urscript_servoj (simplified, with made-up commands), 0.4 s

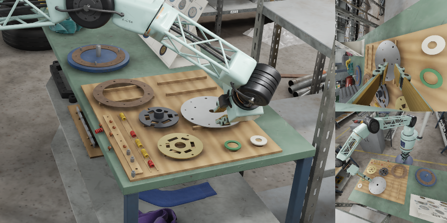R joints -7 73 45 42 87 -37, 963 344 70, -39 62 -68, 37 -58 -73, 24. Torso joints 164. Base. Camera 1235 -1117 919, -26 83 -50, 95 32 4
servoj([-0.1266, 1.2705, 0.7853, 0.7249, 1.5205, -0.6442])
rq_move(220)
set_torso([0.164])
set_base([0.000, 0.000, 0.0000])

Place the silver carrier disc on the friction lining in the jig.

servoj([-0.1228, 1.2806, 0.7521, 0.6829, 1.5188, -0.6264])
set_base([0.000, 0.000, 0.0001])
